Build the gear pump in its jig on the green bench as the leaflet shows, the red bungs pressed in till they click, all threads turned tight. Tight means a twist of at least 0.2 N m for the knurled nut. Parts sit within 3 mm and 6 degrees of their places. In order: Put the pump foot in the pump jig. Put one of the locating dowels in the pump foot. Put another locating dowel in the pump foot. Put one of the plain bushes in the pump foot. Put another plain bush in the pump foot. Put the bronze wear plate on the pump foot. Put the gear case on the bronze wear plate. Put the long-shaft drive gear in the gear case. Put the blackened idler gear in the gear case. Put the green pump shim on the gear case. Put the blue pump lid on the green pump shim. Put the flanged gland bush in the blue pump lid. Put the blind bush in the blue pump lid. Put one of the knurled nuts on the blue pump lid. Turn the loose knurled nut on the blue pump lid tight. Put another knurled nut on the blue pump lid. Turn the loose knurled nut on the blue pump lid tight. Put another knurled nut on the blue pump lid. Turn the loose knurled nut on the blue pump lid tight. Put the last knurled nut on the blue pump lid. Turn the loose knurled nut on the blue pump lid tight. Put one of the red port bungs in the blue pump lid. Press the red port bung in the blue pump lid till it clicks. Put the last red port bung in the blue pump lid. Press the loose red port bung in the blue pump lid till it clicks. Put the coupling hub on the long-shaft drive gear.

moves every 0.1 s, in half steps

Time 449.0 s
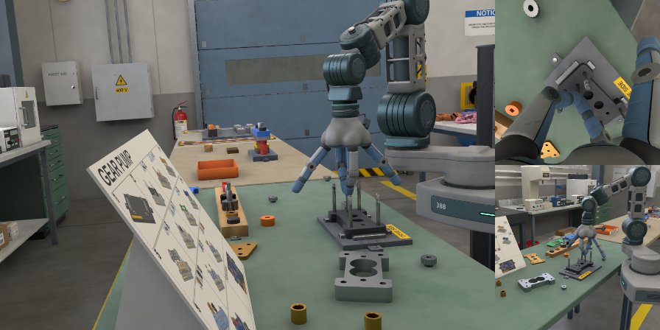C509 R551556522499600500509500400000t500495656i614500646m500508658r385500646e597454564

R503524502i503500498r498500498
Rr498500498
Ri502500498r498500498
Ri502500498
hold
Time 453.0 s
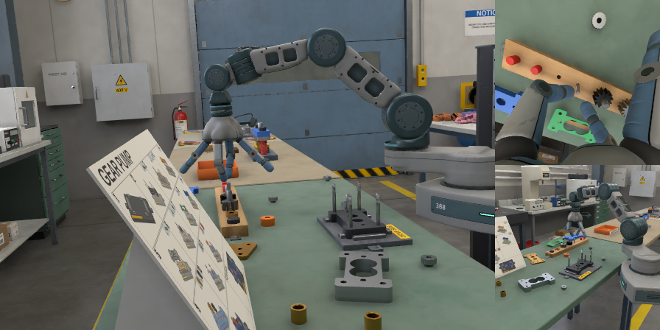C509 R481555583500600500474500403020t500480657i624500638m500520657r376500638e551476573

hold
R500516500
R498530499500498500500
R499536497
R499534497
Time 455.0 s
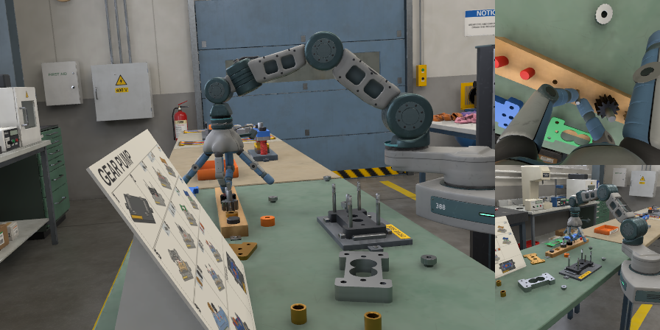C509 R481563583500600500475500403003t500489657i623500639m500511657r377500639e549478573

Rt500512492i493500506r507500506
Rt500512493i493500506m500481488r508500506
R500500500i493500505r507500506
Ri493500505r507500505
Ri493500505r507500505
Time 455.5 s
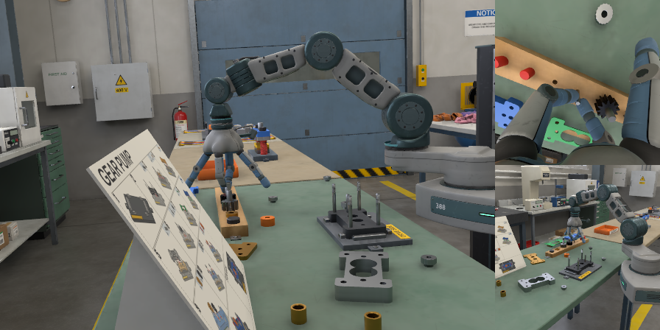C509 R481563583500600500475500403002t500490656i612500648m500511657r388500648e549478573

Ri493500505r506500504
R500496500i493500505r505500503
R500474500i496500502r504500502
R500448500i501500500r503500502
R501420498i504500498r504500502
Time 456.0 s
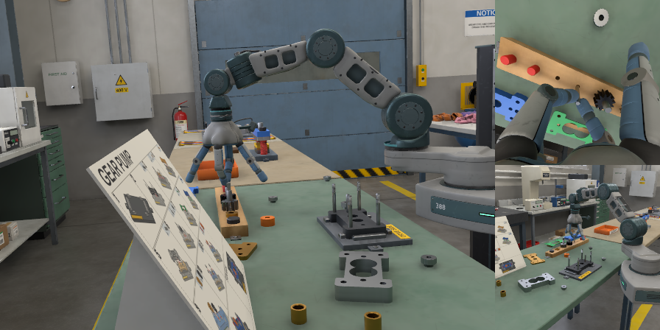C509 R481556583500600500475500403002t500490656i606500652m500511657r395500652e550476572

R504404493
R519406476500498500500e529472489
R538424455500494500500r503500501e543464486
R556454436500492500500
R565482420499492497500r504500502
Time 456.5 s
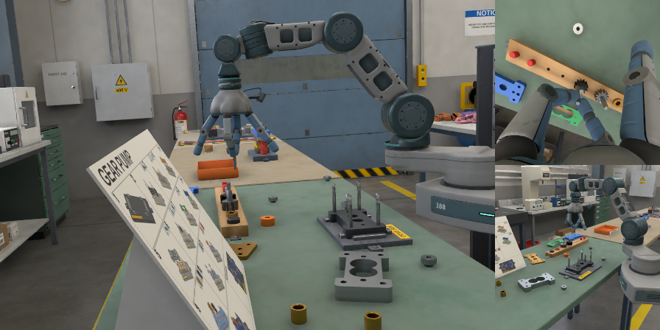C509 R490537572499600501479500402002t500490656i609500650m500511657r400500654e560467569

R570502416499492497500
R570510416498490499500
R569512418498490499500
R569514418499490497500
R570514416499490497500
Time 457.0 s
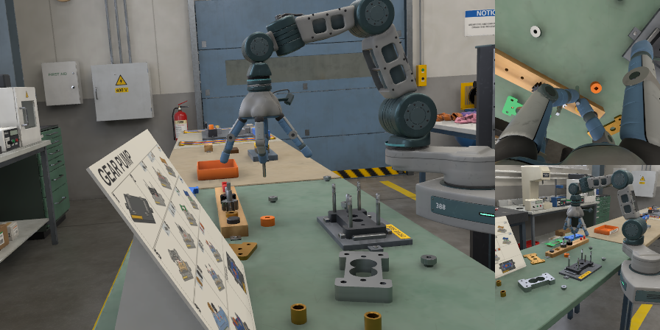C509 R508540550500600501487501401002t500490656i609500650m500511657r402500656e576459562

R570514416498490499500
R569512418497490498500
R569512418498490496500
R569514418499490497500
R569514418498492499500
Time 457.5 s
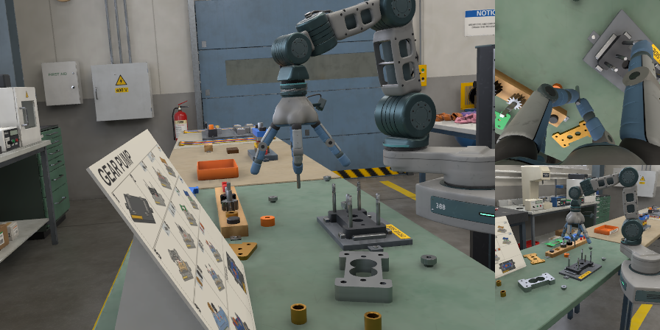C509 R527544528501600500496500400002t500490656i609500650m500511657r402500656e587455559

R569512418498492499500
R569512418499490497500
R569514418499490497500
R569518418498490499500
R568524419498490499500
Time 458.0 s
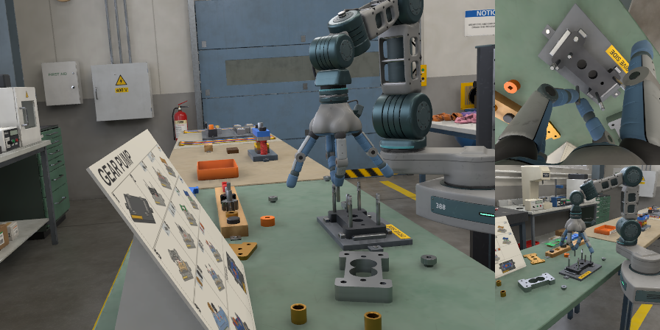C509 R545548506501600499505499400002t500490656i609500650m500511657r402500656e591454555

R562532425498490499500
R543536446
R523532472499496497500
R509518489
hold
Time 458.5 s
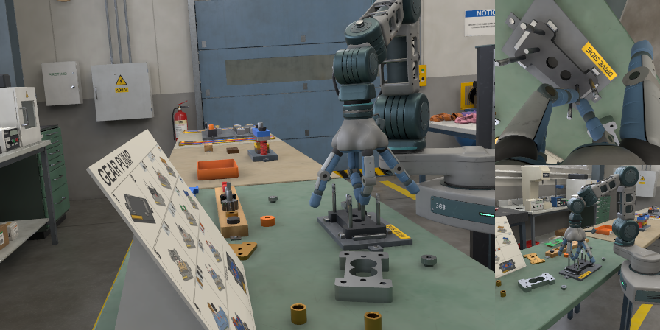C509 R554555496502600499509499400002t500490656i609500650m500511657r402500656e588455548

R500500500
hold
R499500502
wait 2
R499500502
hold
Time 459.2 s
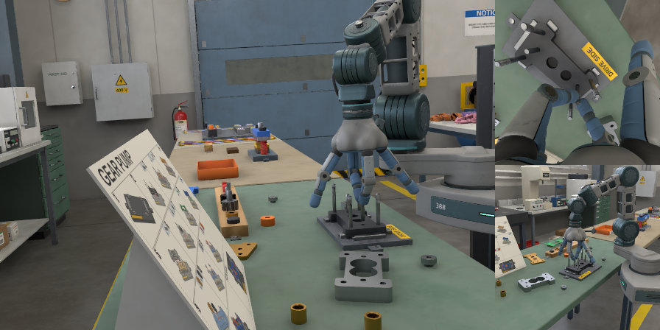C509 R553555497502600499509499400002t500490656i609500650m500511657r402500656e588455548

Rt500511494m500480487
hold
hold
R500502500499500502500
R503504499
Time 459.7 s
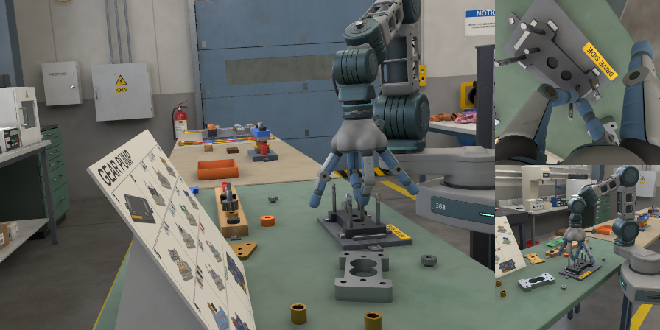C509 R553555497502600499509499400002t500490656i609500650m500510656r402500656e588455549

R503508499499500502500
R501510498
R500512500
R502512501
R500512500
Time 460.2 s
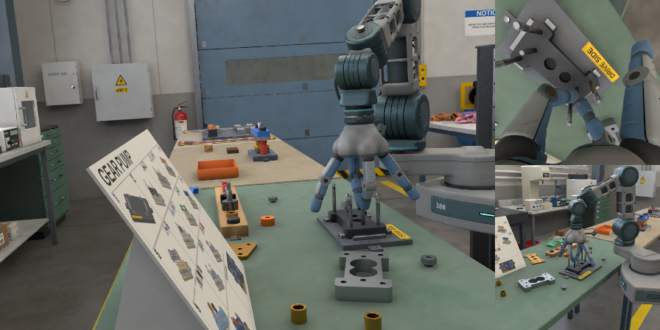C509 R554558497501600498509498400002t500490656i609500650m500510656r402500656e588455548

R500512500
R500500500
hold
R500498500
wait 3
Rt500509495m500484491
Rt500504498m500494497
Rt500499500m500501500
Rt500497500m500503500
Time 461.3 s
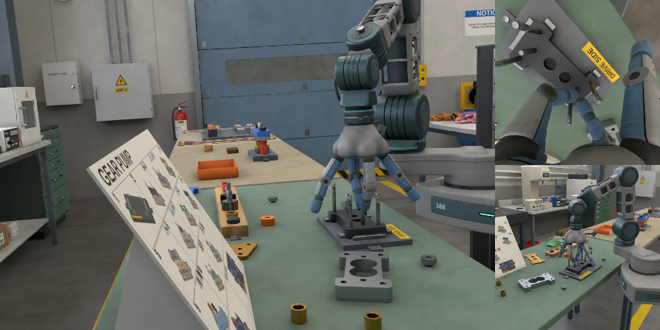C509 R554558497501600498509498400004t500488657i609500650m500511657r402500656e588455548

Rt500497500m500503500
hold
Rt500498500i503500498m500502500r495500498
Rt500498500i507500495m500502500r485500491
R500498500t500498501m500502501r485500491
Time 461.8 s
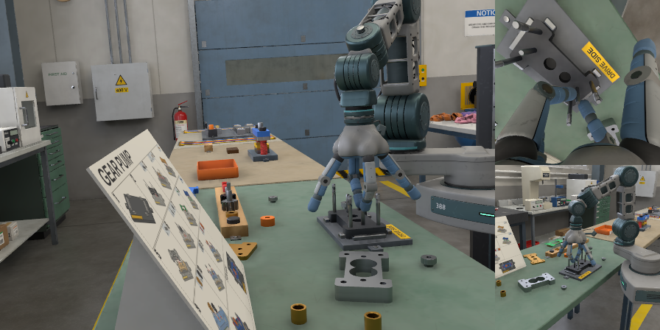C509 R554558497501600498509498400012t500484657i613500648m500515657r394500652e588455548

R500484500502500501500t500498501i506500495m500502501r486500491
R500468500503500502500i506500495r486500490
R501474498503500502500i506500495m500501500r489500491
R502490501i505500495
Ri505500495m500501500
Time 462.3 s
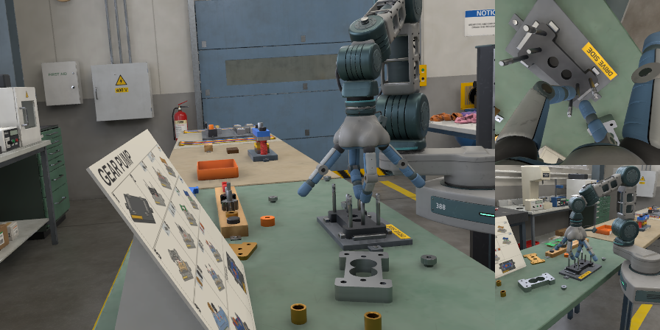C509 R554553497500600500509500400015t500483658i621500641m500517657r377500639e589454549

R500500500r498500498
hold
hold
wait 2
R499500497
hold
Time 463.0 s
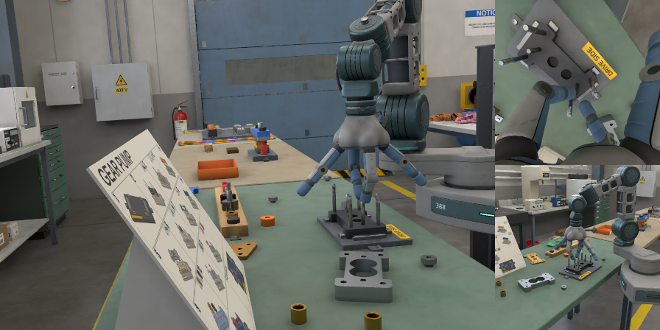C509 R554553496500600500509500400015t500483658i624500638m500517658r376500638e589454549

R500500500
hold
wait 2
R501500503t500505500m500495500
hold
R500500500t500505500m500495500
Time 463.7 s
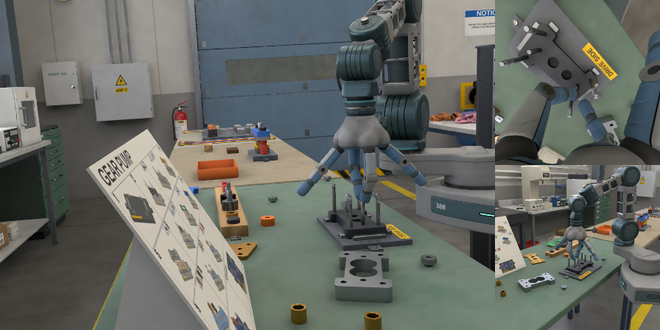C509 R554553497500600500509500400009t500486658i624500638m500514658r376500638e589454549

Rt500505500m500495500
Rt500505500m500495500
Rt500505500m500495500
R500502500t500503498m500495497
R500508500t500516490i498500502m500476484r502500502
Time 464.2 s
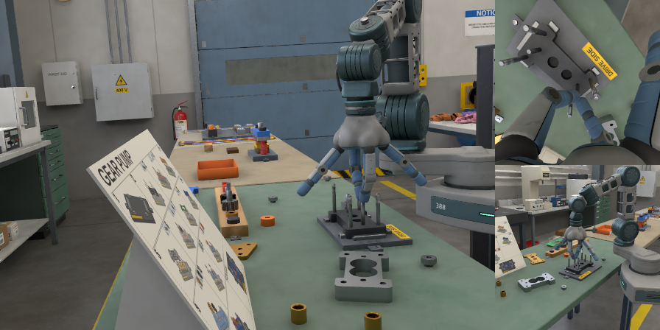C509 R554554497500600500509500400000t500492658i624500638m500509658r376500638e589454549

R500512500t500524483i495500505m500465473r507500506
R500512500t500518489i493500506m500473482
R500516500t500515492i493500505m500477486r507500506
R502518501t500515491i493500505m500476484r506500504
R501518503i493500505m500476484r504500503
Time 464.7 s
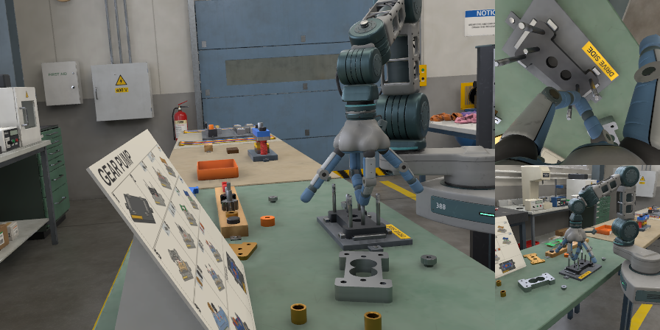C509 R554556496500600500509500400000t500494656i616500645m500507657r384500645e589454548

R501518503t500512494i497500503m500482489r501500501
R501518503t500508496m500487493r501500501
R502518501t500504498i502500499m500492496r500500499
Rt500505498i502500498m500490495r497500498
Rt500504499i503500497m500491496r498500498
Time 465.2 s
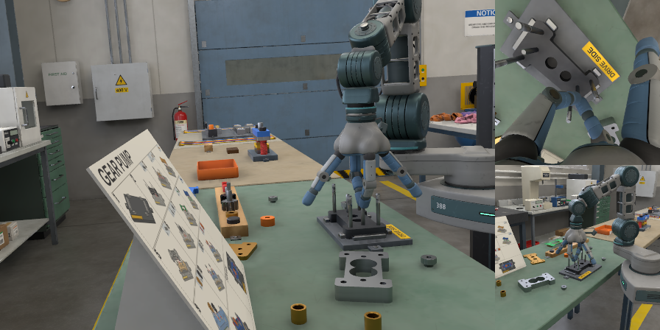C509 R554557496500600500509500400000t500495656i614500647m500508657r386500646e588454548

Rt500503499m500492496r498500498
Ri503500498r499500499
Rr498500499
Ri502500499r498500499
hold
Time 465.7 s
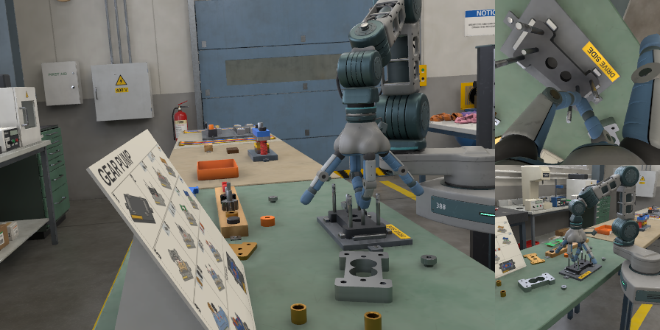C509 R554557496499600500509500400000t500495656i617500644m500509658r383500644e588454548

R502514501r499500499
R500504500i502500498r497500498
R500500500t500502499m500492496
Rt500496500i503500497m500499498r497500497
Rt500489500i504500496m500507499r496500496
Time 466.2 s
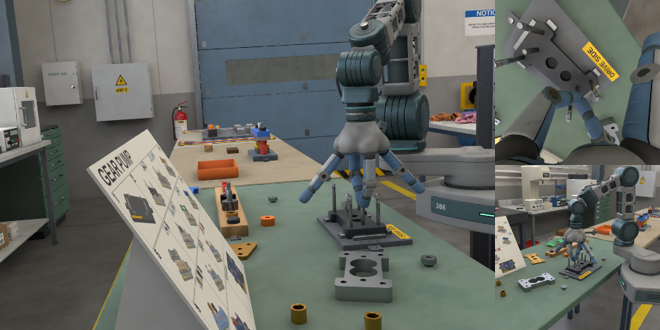C509 R554556496500600500509500400000t500493656i620500641m500509657r379500641e589455548

R500502500t500487501i504500496m500510500
Rt500489501
Rt500495501
Rr499500499
hold
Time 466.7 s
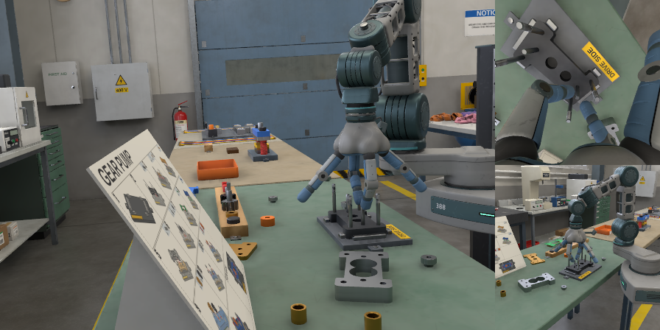C509 R554556496500600500509500400019t500480658i624500638m500519658r376500639e588455548

R500490500t500494500m500507500
R500468500
R498448487500504500500
R493436464500510500500
R486446436500516500500
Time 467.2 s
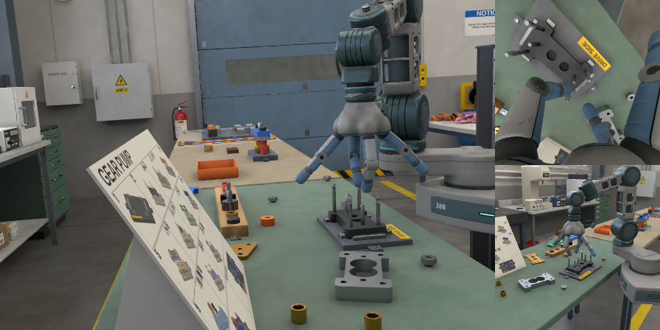C509 R553545491500600500504500400032t500475658i624500638m500525658r376500638e590454549

R481472414500522500500
R479498405503526499500
R480514400502526501500
R479522402499526502500
R479524402497526501500
